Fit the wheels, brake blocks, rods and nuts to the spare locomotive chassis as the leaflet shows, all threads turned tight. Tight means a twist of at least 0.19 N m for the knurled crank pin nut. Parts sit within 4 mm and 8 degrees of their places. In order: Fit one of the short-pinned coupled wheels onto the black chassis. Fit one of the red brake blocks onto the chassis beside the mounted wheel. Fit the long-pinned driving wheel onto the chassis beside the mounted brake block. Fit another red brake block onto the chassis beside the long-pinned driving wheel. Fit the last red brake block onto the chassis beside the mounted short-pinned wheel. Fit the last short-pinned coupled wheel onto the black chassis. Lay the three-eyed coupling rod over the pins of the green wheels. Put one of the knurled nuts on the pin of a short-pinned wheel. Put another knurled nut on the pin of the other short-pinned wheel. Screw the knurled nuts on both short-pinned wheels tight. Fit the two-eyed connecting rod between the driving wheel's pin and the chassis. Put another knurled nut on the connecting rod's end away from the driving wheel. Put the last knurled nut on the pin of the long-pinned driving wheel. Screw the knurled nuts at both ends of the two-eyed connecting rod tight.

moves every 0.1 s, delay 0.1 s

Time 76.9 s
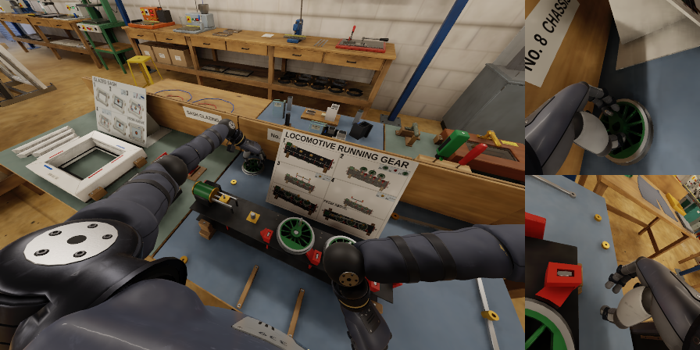C548 R552639258500600500555500417028t514525624i524568626m506568625r490541566l479539560e606562273 L486650407500600500400500492037t515478624i525428625m505425625r490460558l479460553e432591337

L499474499m500523492r500499499l500499499
L499484498
hold
Lr499499499l500499499
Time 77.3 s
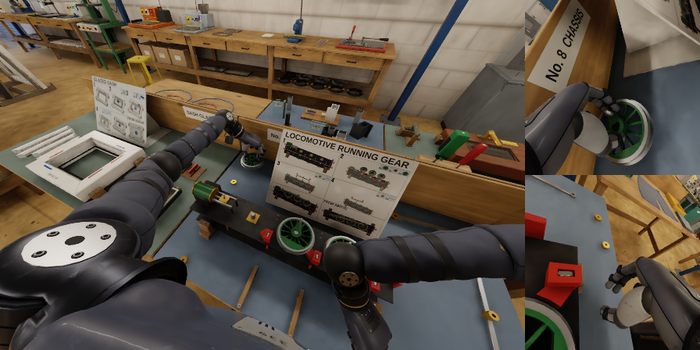C548 R552638258500600500555500417028t514525624i524568626m506568625r490541566l479539560e606562273 L486641407500600500400500492036t515478624i525428625m504425625r490459557l478459551e429588337

hold
hold
hold
L501497499
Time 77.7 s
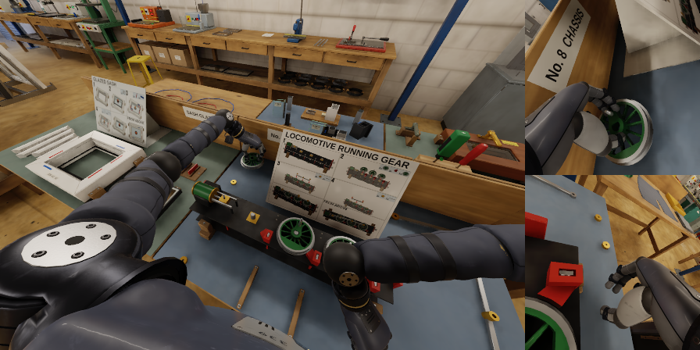C548 R552638258500600500555500417028t514525624i524568626m506568625r490541566l479539560e606562273 L486641407500600500400500492036t515478624i525429625m504426625r490458556l478458551e429588337

L502497499t504461485r500499500
hold
hold
L500497499
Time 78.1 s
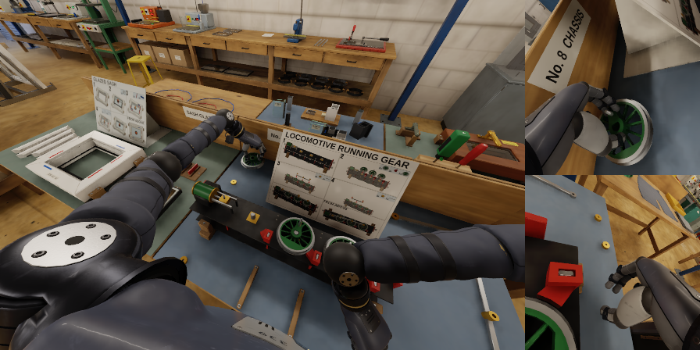C548 R552639258500600500555500417028t514525624i524568626m506568625r490541566l479539560e606562273 L486641407500600500400500492036t515478624i525429625m504426625r490457556l478458551e429588337

hold
R500498499 L500496499t503462485i496518495m502522492e498495501
R500494499e500494500 L500492499e498490501
R500488499e500488500 L500485500e499486501
R500482499e500482500 L500479500e500482501
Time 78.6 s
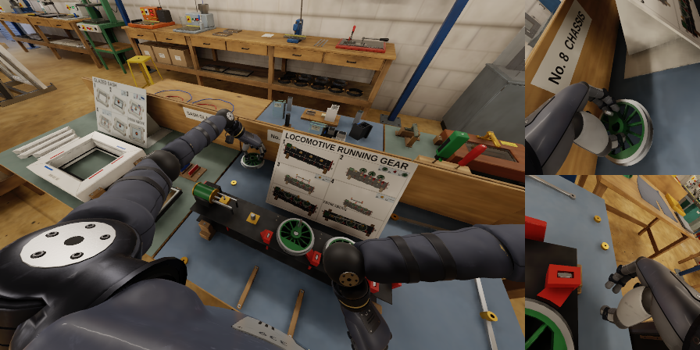C548 R552638258500600500556500417028t514525624i524568626m506568625r490541566l479539560e606563273 L486641406500600500400500492037t514478624i525429625m506425625r490457556l478458551e428588337

R500477499e501478500 L500474499e499479501
R500475499e501477499 L500473499e499478500
R500477499e501478500 L500475499e499478500
R500479500e500479500 L500477499e500479500
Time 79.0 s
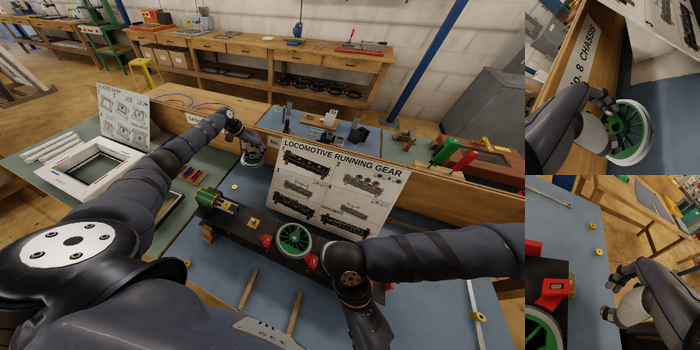C548 R552637258500600500555500417028t514525624i524568626m506568625r490541566l479539560e607561273 L486639407500600500400500492037t514478624i525429625m506425625r490457556l478458551e428587337

R500480500e500480500 L500478499e500479500
R500479499e500479500 L501477499e500478500
R500479499e500479500 L500477499e500478501
R500480499e500479500 L500477499e500478501
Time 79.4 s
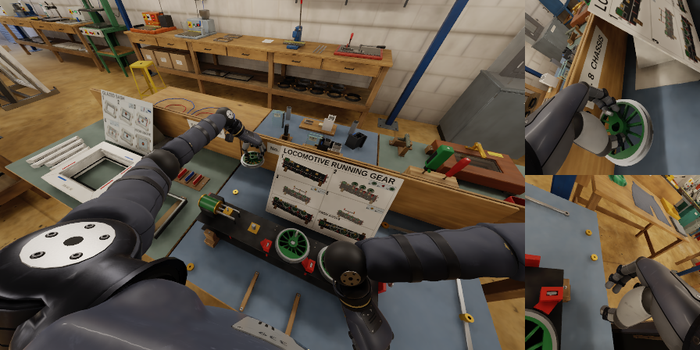C548 R552637258500600500555500417028t514525624i524568626m506568625r490541566l479539560e607562273 L487639407500600500400500492037t514478624i525429625m506425625r490457556l478458551e428588337

R500480499e500479500 L500477499e500478500
R500478499e500478500 L500476499e500478500
R500477499e500478500 L500476499e500477500
R500478499e500478500 L500477499e500477501
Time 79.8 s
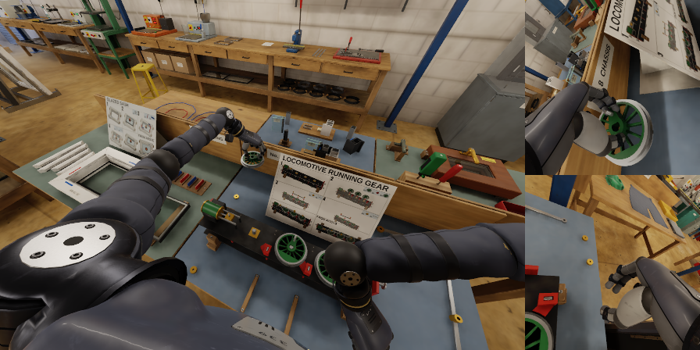C548 R552637258500600500556500417028t514525624i524568626m506568625r490541566l479539560e607562273 L486639406500600500400500492037t514478624i525429625m506425625r490457556l478458551e428588337

R500482499e500481500 L500480500e501479500
R500488500e499486500 L500485500e502483500
Re500494500
R500499499 L500497499
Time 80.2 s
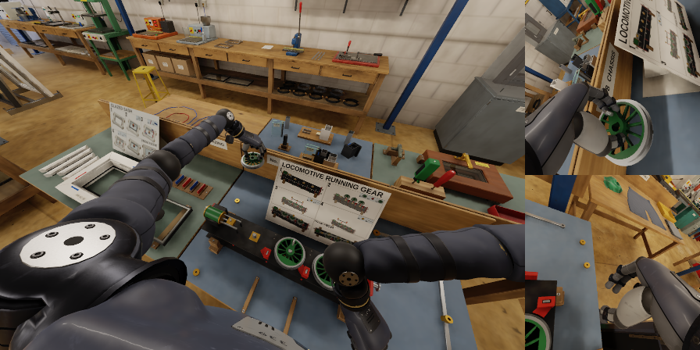C548 R552639259500600500555500417028t514525624i524568626m506568625r490541566l479539560e607563273 L486641407500600500400500492037t514478624i525429625m506425625r490457556l478458551e428588337

hold
hold
Lt505462486
L500496499
L500490499
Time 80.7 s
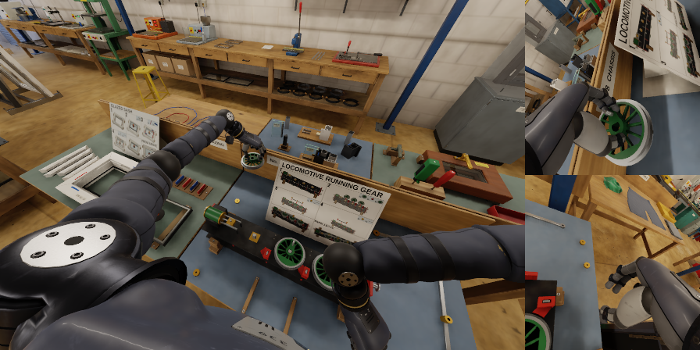C548 R552639258500600500555500417028t514525624i524568626m506568625r490541566l479539560e606563273 L486641406500600500400500492037t514478624i525429625m506425625r490457556l478458551e428588337

L500482499
L502482491500497500500
L503488478500492500500
L504495464500487501500
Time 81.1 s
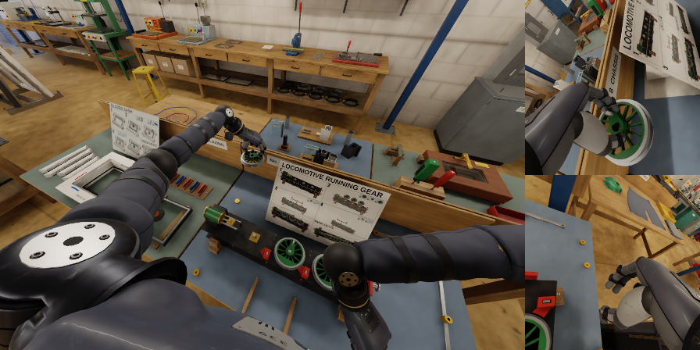C548 R552639258500600500555500417028t514525624i524568626m506568625r490541566l479539560e606563273 L487636405500600500401500490037t515478624i525429625m506425625r490457556l478458551e425586336

R500499498 L505497454500483500500
L506499446500481500500
L508499441500480500500
L509501437499478499500
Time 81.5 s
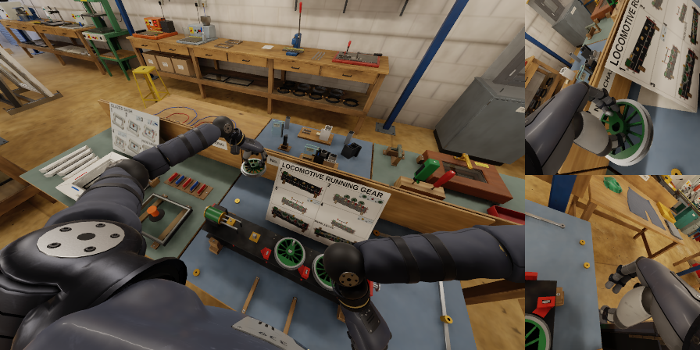C548 R552639258500600500555500417028t514525624i524568626m506568625r490541566l479539560e607562273 L489636387499600501406499466037t515478624i525429625m506425625r490457556l478458551e407588327

L509503436499478499500
L507505437499478499500
L505507438500478500500
L502510439500478500500
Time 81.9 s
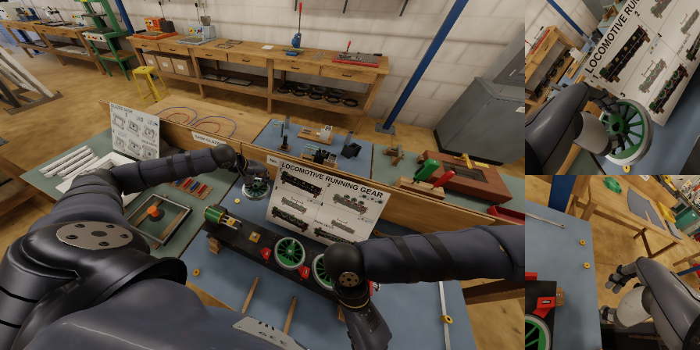C548 R552639258500600500555500417028t514525624i524568626m506568625r490541566l479539560e607562273 L492638360500600500422500437037t515478624i525429625m506425625r490457556l478458551e396588319

L499515441500478500500
L497518447500480500500t504463487m500522492
L495519455499484500500
L495518466499488500500e504520485
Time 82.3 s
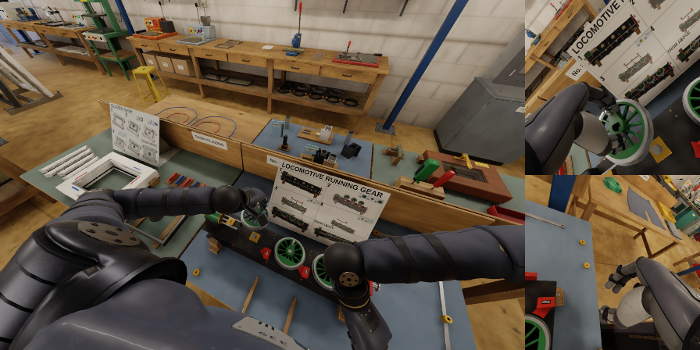C548 R552639258500600500555500417028t514525624i524568626m506568625r490541566l479539560e607562273 L491645334500600501446501416037t515479624i525429625m506425625r490457556l478458551e396599311

L497516481500493500500e503513491
L499511492
L500505498t504463486m500521492
Li496517495
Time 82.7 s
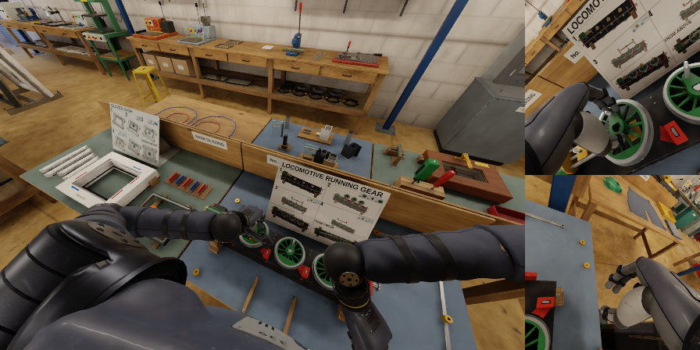C548 R552638258500600500556500417028t514525624i524568626m506568625r490541566l479539560e607562273 L490652324500600501457501410037t515479624i525429625m506426625r490457556l478458551e397605306

hold
Lt504462486i496518495
Lm501522491
hold
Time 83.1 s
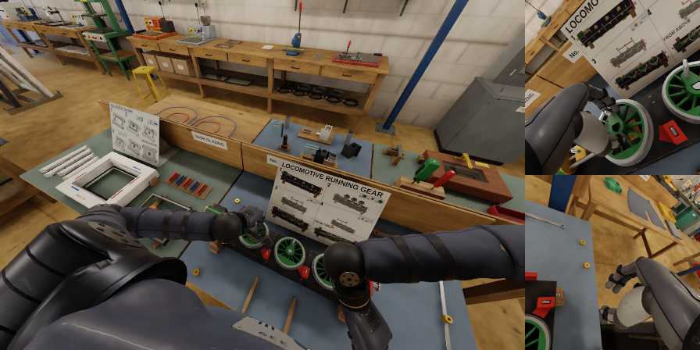C548 R552638258500600500555500417028t514525624i524568626m506568625r490541566l479539560e607562273 L490652324500600500457500410037t515479624i524429625m505425625r490457556l478458551e397605306

hold
L499498500
hold
hold
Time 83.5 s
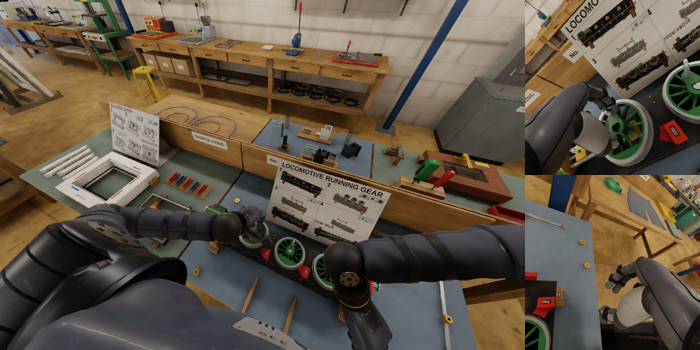C548 R552638258500600500555500417028t514525624i524568626m506568625r490541566l479539560e607562273 L489652324500600500456500410037t515479624i524429625m506425625r490457556l478458551e397604306

L500499500
hold
L501500499500499500500
L502502498500498500500
L502505499500498500500
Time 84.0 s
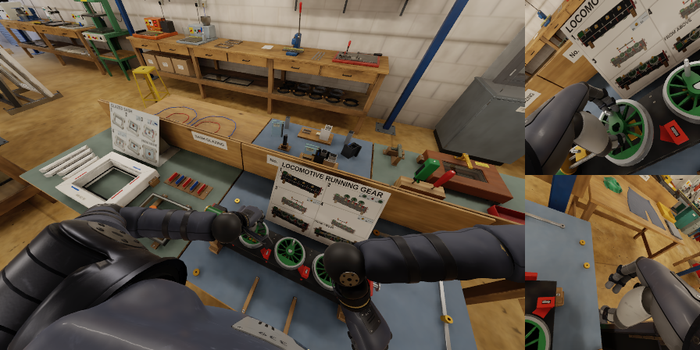C548 R552638258500600500555500417028t514525624i524568626m506568625r490541566l479539560e607562273 L490653324500600500457500410037t515479624i524429625m506425625r490457556l478458551e397605306

L501506499
L500505499
L500503500
L500501500
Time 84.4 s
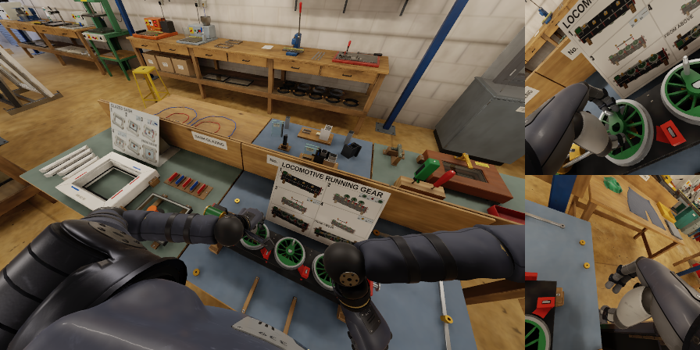C548 R552638258500600500555500417028t514525624i524568626m506568625r490541566l479539560e607562273 L490656324500600500459500409037t515479624i524429625m506425625r490457556l478458551e398607305

hold
hold
R509503500500515500500t501498500i500502500m500502500 L500504500
R519507501500532500500 L500509499
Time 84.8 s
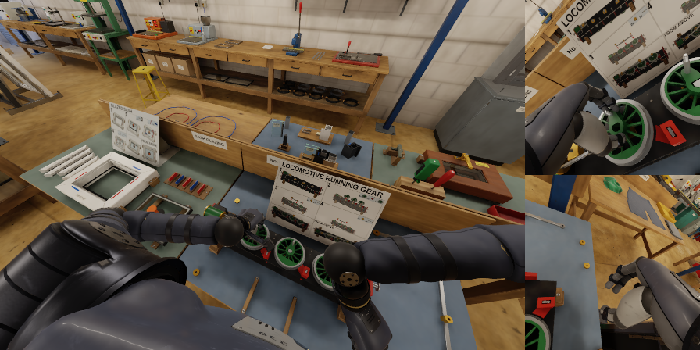C548 R552638258500600500555500417028t514525624i524568626m506568625r490541566l479539560e607562273 L490657324500600500459500409037t515479624i524429625m506425625r490457556l478458551e398607305

R525509500500541501500e537499452 L500508499
R528510500500544501500t500499500e535498446 L500507499t502470491i497514497m501517494
R528510501500546500500e531500442 Lt500490498i499505499m500506498
R527510501500547500500e525500441 Lt500501500i500499500m500499500
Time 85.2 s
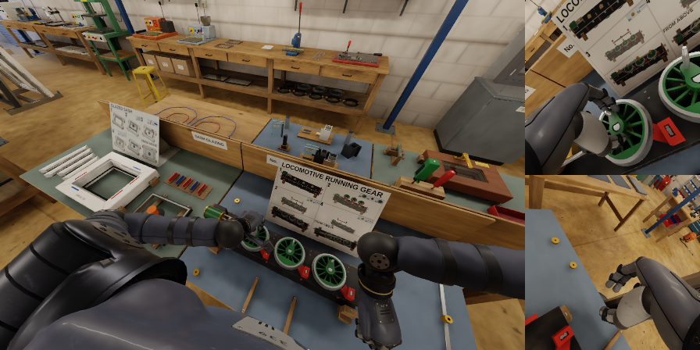C548 R561642259500600499501499400032t515523624i524570626m507570625r490541566l479539560e621562253 L490661324500600501459501409037t515479624i524429625m506426625r490457556l478458551e398607303

R527510502501547500500 L499501500t500502500i500498500m500498500
R528510502501546500500 Lt501503500i499497500m500497500
R528510501500546500500 L500500500t501504500i499496500m500497500
R528510501500546500500e504499447 L500498500t500508500i499492500m501493500r500502503l500502504
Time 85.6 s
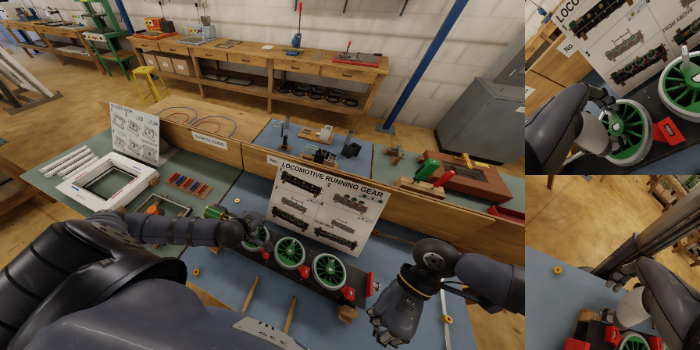C548 R574647260499600500434500425032t515523624i524570626m507570625r490541566l479539560e631563227 L490660324500600500459500409043t515482624i525426625m506423625r490457556l478458551e398607304

R527510502500546500500e501496450 L499488500500502500500t500506500i499492500m501492500r500502506l500501503
R527510502500546500500e498496453 L496479499500507500500t500502500i500497500m501496500r500501504l501502506
R527510501500546500500e495497455 L489478498500521500500t500499500i500501500m500502500r500500502l501500503
R527509501501546500500e493496459 L483481497499535500500t500498500m500505500r500500502l500500503
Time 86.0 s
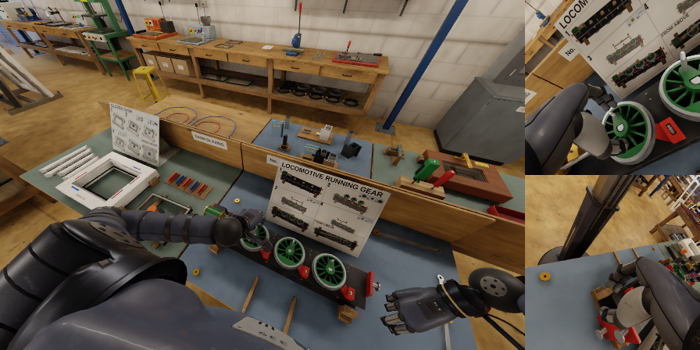C548 R586651261499600499401499487032t515523624i524570626m507570625r490541566l479539560e631561205 L489655324500600501454500411057t515488624i524418625m507415625r490459561l478460555e396604305

R527509501501546499500 L479483496499542500500l500500502
R526510502500545499500 L479483495499543500500r500500502
R523509501500539500500 L482485496500537500500r500500502
R520507501501533500500 L485487498500531499500r500500502l501500501
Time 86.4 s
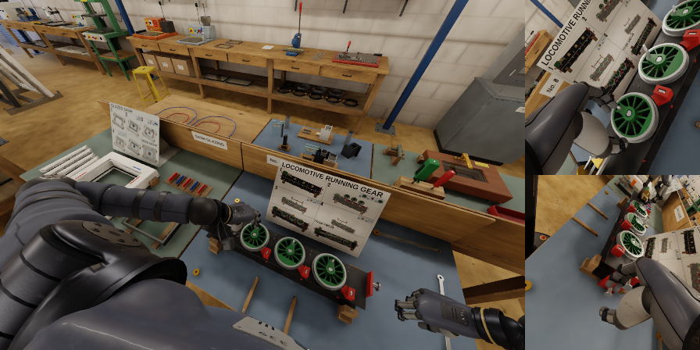C548 R599656261500600500416500555032t515523624i524570626m507570625r490541566l479539560e628560189 L481648322499600500413499451052t515486624i524420625m507420625r490459563l478460558e383577309

R518506502501530500500 L487489499499528499500r500500502
R514505501500525500500 L490491500499522500500
R511504501500520499500 L492493500500517500500r500501501l500501501
R510504501500518499500 L493495498500515500500r500501501
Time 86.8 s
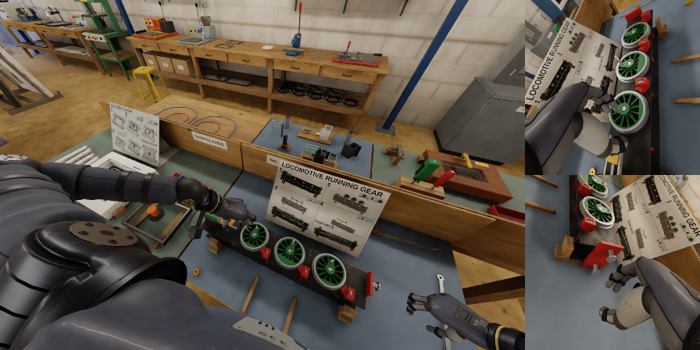C548 R607658262499600500450500586032t515523624i524570626m507570625r490540566l479539560e625559182 L475643322499600500400500491052t515486624i524420625m507420625r490459565l479460559e379565308

R510504500500517500500 L493495499500514500500
R510504500500517500500 L493494499499514500500
R510504500500517500500 L495495498499512500500
R509503500500516500500 L497497499500508500500
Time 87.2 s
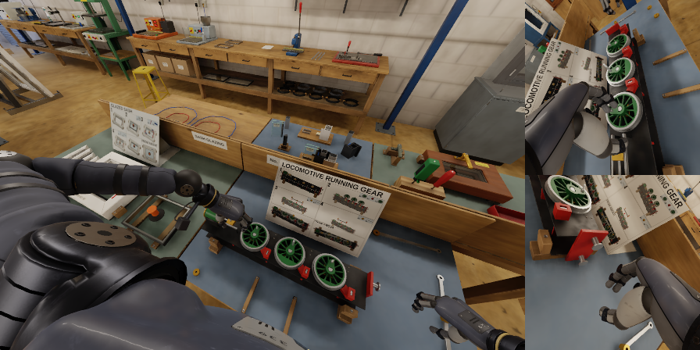C548 R611660262500600500474500597032t515523624i524570626m507570625r490540566l479539560e625559180 L472640321500600500401500513051t515486624i524420625m507420625r490460566l479461560e378562307

R509503500500515500500 L497498500500505500500
R509503501500515500500 L497498500500505500500
R509503501500515500500 L498499499500505500500
R509502501500515500500 L498499499500504500500
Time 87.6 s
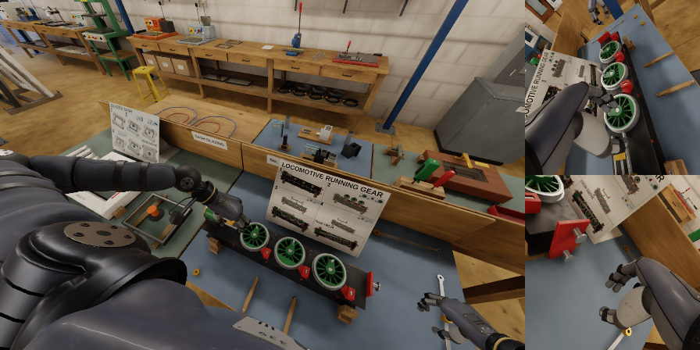C548 R616662262500600500500500600032t515523624i524570626m507570625r490540566l479539560e625559181 L471639321500600500403500524051t515486624i524420625m507420625r490460566l479461560e378562307

R510503501500517500500 L498498499500504500500
R515505502500525500500
R519506502500532500500
R522507502500538500500
